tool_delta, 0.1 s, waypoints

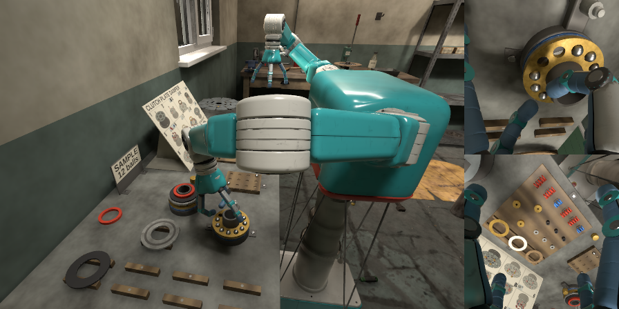R 163 214 992, 0 100 0, -12 0 -99, 126, tips 0 -72 123, 71 0 123, 0 71 123, -71 0 123. L -37 448 450, 20 96 -17, 66 0 75, 16, tips 0 15 110, 85 0 117, 0 -14 111, -84 0 117. Camera 1366, 0 51 86, 100 -1 0

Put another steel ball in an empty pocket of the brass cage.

R501500501500501500500i501500500m500501500r499500500 L498524469502504508504t500502501i509500493m500498501r490500493
